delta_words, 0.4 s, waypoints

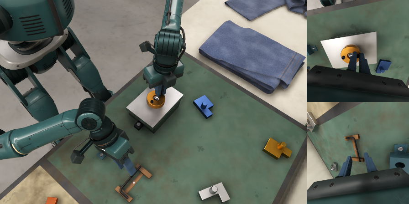R -25 696 225, 39 87 -31, -68 50 54, 36. L 71 653 460, 0 100 -1, 88 0 48, 9. Base. Camera 746, 6 84 54, 100 -7 0

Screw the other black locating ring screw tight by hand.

R right 0 L left 1 up 1 near 2 cw 55 close 9 B500500500
